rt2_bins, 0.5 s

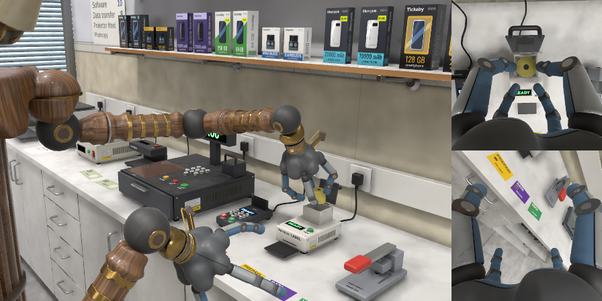R 652 -163 1010, 56 55 -62, 75 -65 11, 195, tips 0 -110 179, 109 0 179, 0 109 179, -109 0 179. L 855 288 1037, 34 32 -88, 94 -8 33, 56, tips 0 40 178, 40 -2 179, 0 -36 177, -35 0 177. Camera 688 -1037 1531, -8 96 -26, 100 8 0

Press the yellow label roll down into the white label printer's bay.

0 128 128 128 128 128 128 0 128 128 128 128 128 128 128 128 128 128 128 128 128 132 118 128 128 128 185 128 128 128 128 128 128 128 128 128 128 128 128
